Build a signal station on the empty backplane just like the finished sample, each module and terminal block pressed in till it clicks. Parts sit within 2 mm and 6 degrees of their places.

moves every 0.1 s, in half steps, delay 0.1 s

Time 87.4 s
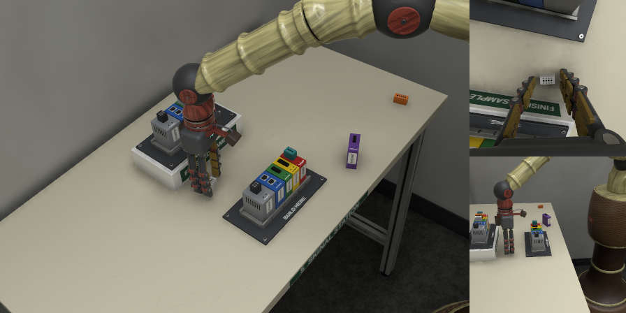C546 R467733458500600500453500412046e559613438

hold
hold
R504474500500496500500
R507450500500488500500
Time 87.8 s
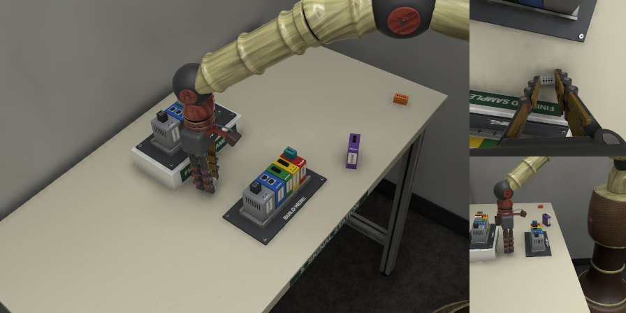C546 R467733458500600500453500412028e559613438

R515426498500468500500
R529420494500448500500
R545422492500434500500
R559432491501428498500
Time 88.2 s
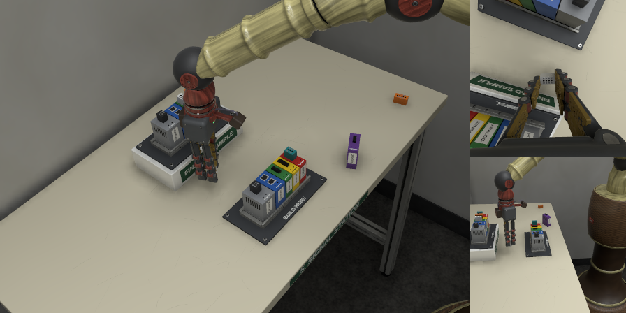C546 R470721458500600500473500404028e563604437

R570446489501426498500
R575458487499426497500
R581468486499426497500
R584474485499428497500
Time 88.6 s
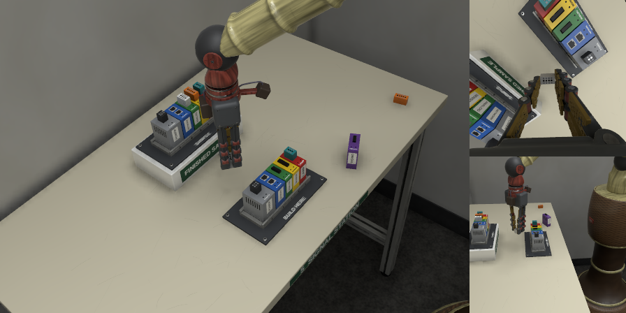C546 R483710455499600500524500403028e573588434

R582480484501430498500
R579486485501438498500
R568496487501456498500
R555506491499474497500
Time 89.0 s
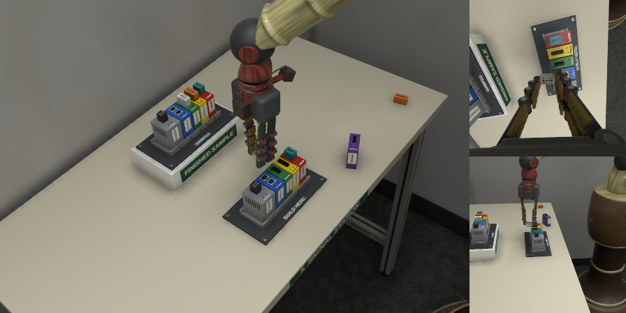C546 R499706452499600500567501426028e584576432

R533518496499488497500
R514522499
R504514500
hold
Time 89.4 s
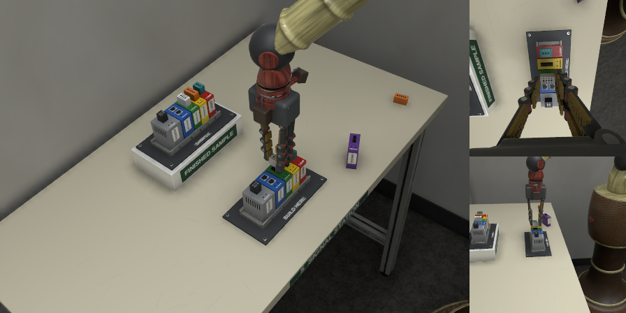C546 R506710450501600500576500435028e587575432

hold
hold
R502498501
R500502500
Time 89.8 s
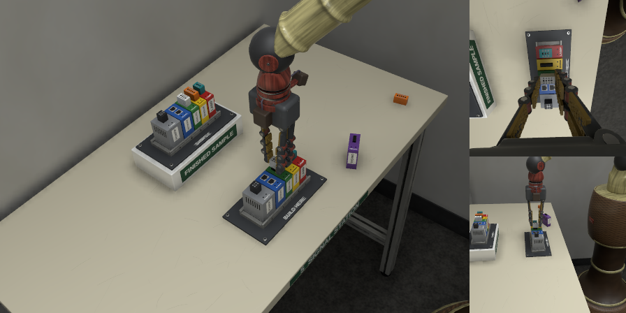C546 R506710450501600500575500434028e587575432

R500504500
R503504499
R504502500
R504504500
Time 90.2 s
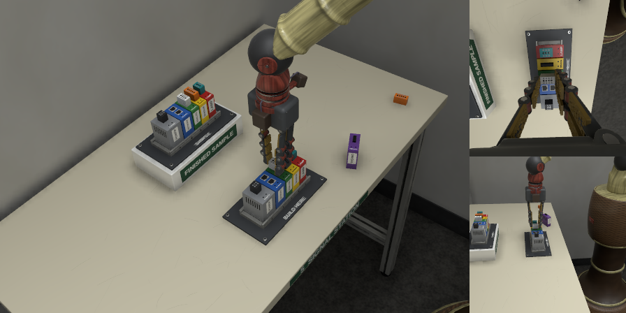C546 R506712450501600500575500434028e586576432

R503504502
R504506500
hold
hold
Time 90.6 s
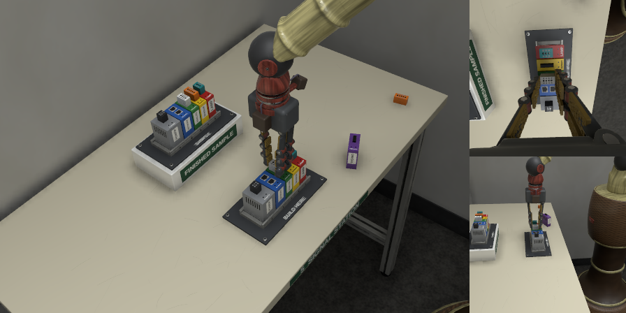C546 R506713450501600500575500434028e585576432

hold
R503504499
R502510501
R502514501
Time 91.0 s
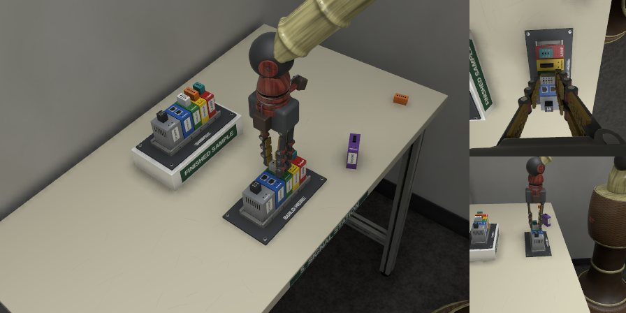C546 R506713450500600500575500434028e585576432

R502518501
R504518500
hold
hold
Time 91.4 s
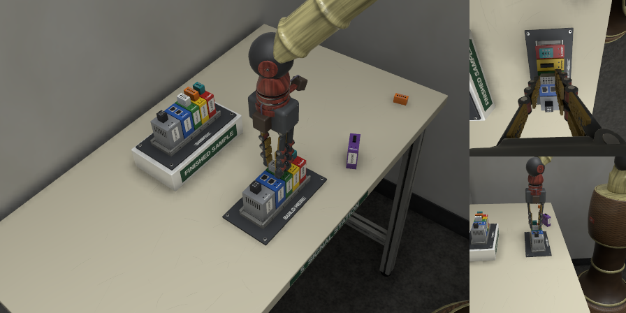C546 R505713450500600500575500434028e584577432

R504510500
R504504500500500500514
R504502500
hold
hold
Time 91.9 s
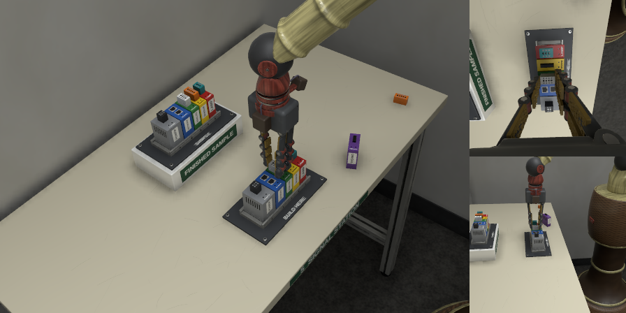C546 R505713450500600500575500434028e585577432

hold
hold
R502492501
hold
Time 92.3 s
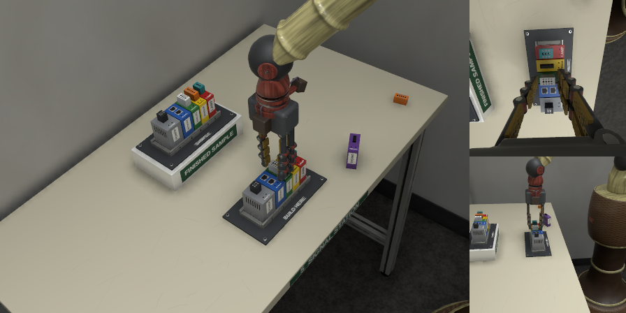C546 R505715450501600500575500434042e585577432

hold
hold
hold
R503478502
R509458505
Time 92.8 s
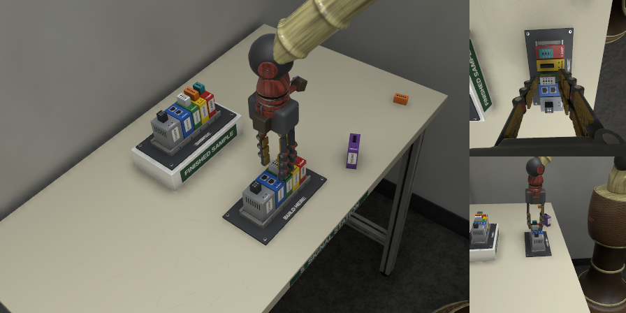C546 R505714450501600500575500434042e585577432

R529450522
R554462542500498500516
R574478563500496500500
R584494574500494500500
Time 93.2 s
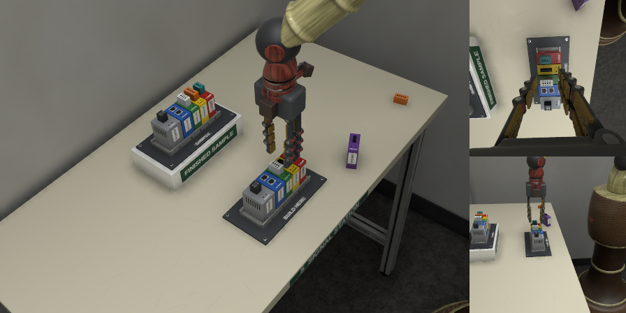C546 R510707454500600500576500435042e591571433

R589506577500494500500
R589512577501492498500
R590516575501492498500
R588518574501492498500
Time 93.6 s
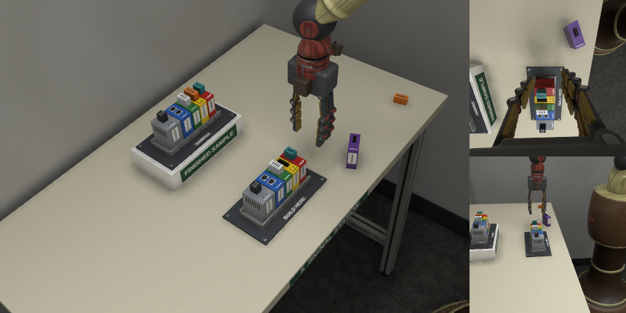C546 R528707469500600500579500438058e601567439

R587518576501494498500
R589520577501494498500
R589522577501492498500
R590524575501492498500
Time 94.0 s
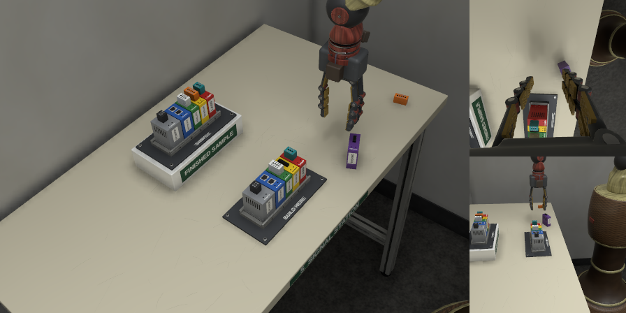C546 R546712484500600500582500442058e608565447

R587524576503492499500
R587522576503494499500
R588522574501494498500
R587522576501492498500
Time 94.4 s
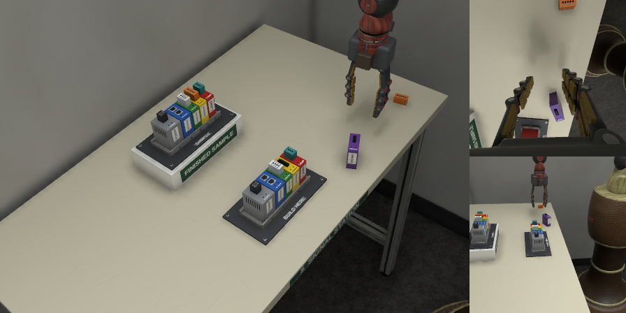C546 R564717499500600500585500447058e614566455

R586522575501492498500
R581522570503494499500
R570518561
R557514549503498499500
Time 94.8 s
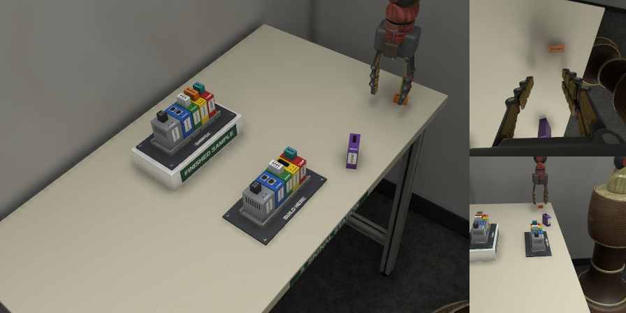C546 R581722514500600499587500451058e620569465

R542508535
R529506522
R514502511
hold
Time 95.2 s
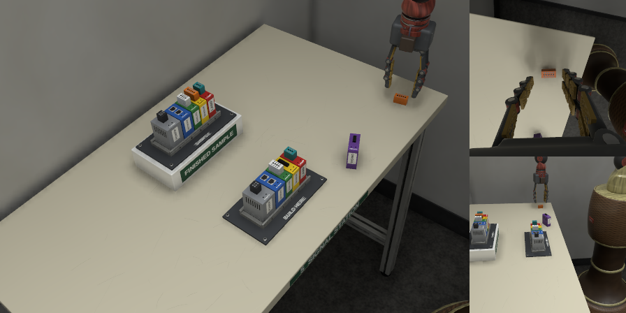C546 R590725522499600499588500452058e624570470

hold
hold
hold
R500496496
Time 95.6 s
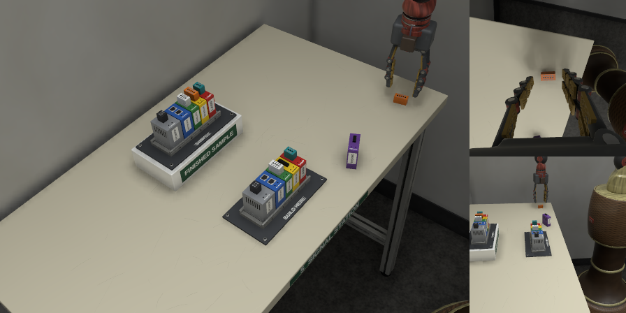C546 R591725523500600500588500452058e624571470

R499496495
R499498495
hold
hold
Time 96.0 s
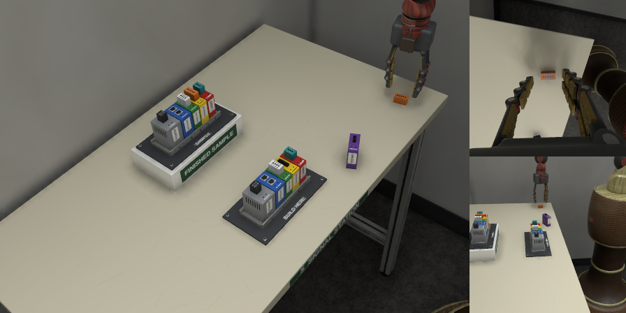C546 R591725522500600500588500452058e624571470

hold
R500508496
R500518493
R500526493
R499524497
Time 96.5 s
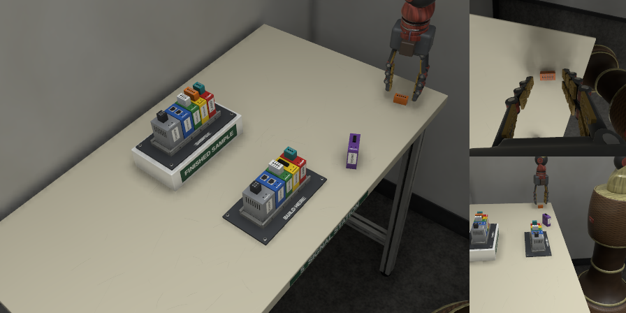C546 R590728522500600500588500452058e623572471

R501520498
R501514498500500500467
R501506498
R502502497
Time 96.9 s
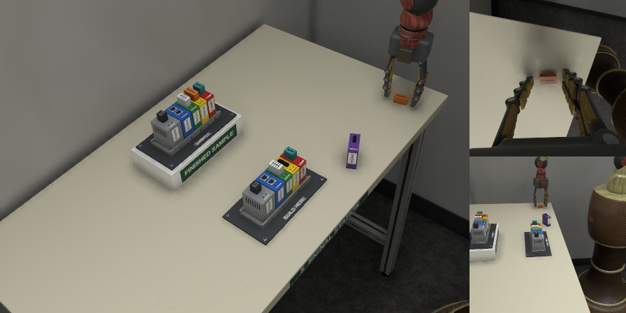C546 R590733522500600500588500452058e622575473

hold
hold
hold
hold
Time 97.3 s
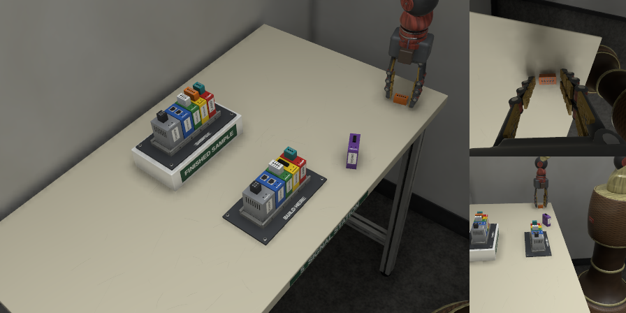C546 R590733522500600500588500452046e621575474

hold
hold
hold
hold
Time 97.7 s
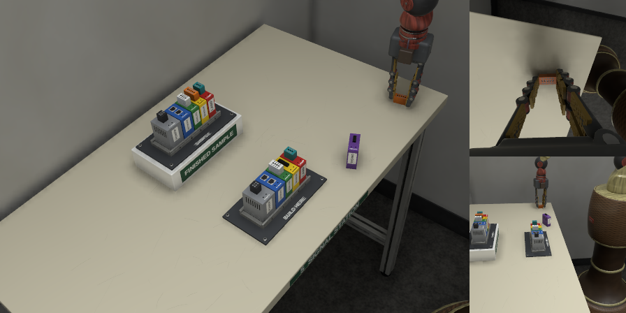C546 R590733522500600500588500452033e621575474

R495482492
R484468483
R461458465500502500500
R440458445500504500500
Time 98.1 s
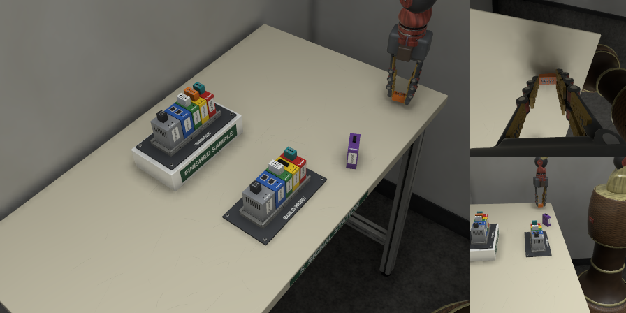C546 R588729520500600500588500452033e622573472

R424458433500506500500
R420458428500506500500
R419460430499506502500
R420462428497506501500
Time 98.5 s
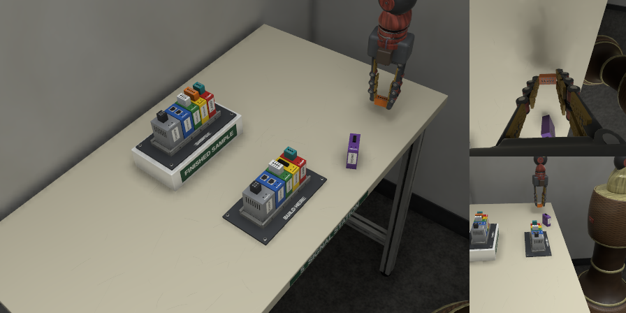C546 R573721507501600501586500448033e617569462

R420464428496506502500
R419462430499506502500
R419462430499508502500
R420464428499508502500
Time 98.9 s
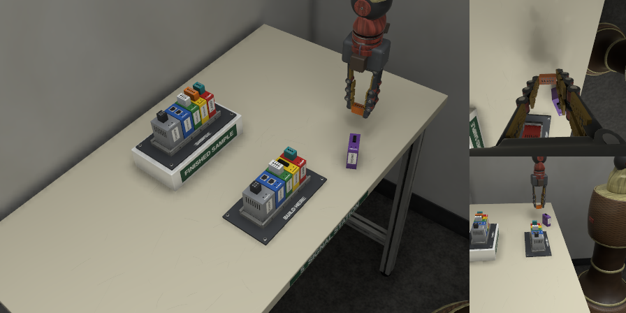C546 R556714493501600501583500444033e612566452

R420466428497506501500
R419466430497506501500
R419468430497506501500
R419470430498508503500
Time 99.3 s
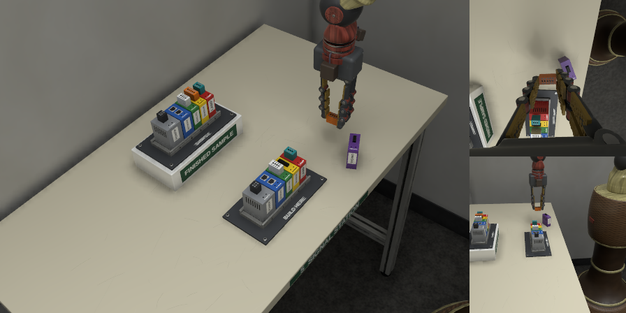C546 R539708479501600500580499440033e606565444

R419472430498508503500
R419478430499506502500
R420486431499506502500
R426496437
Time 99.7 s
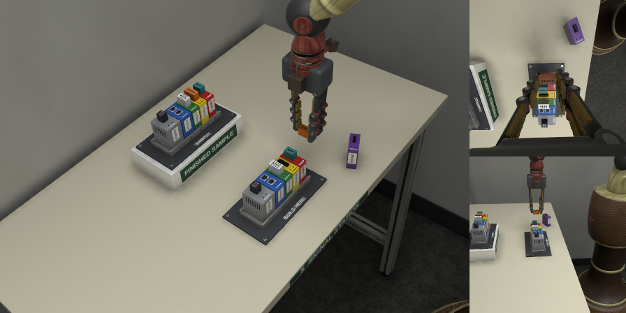C546 R521703464501600500577500436033e599566438

R443514451
R461528467
R484534483
R498526496499502502500
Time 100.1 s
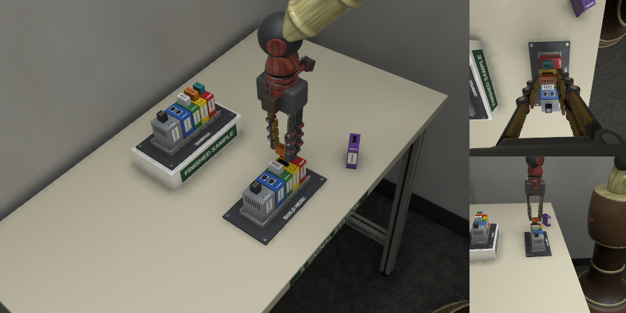C546 R510707455501600500576500435033e591572434

R504514500
hold
hold
hold
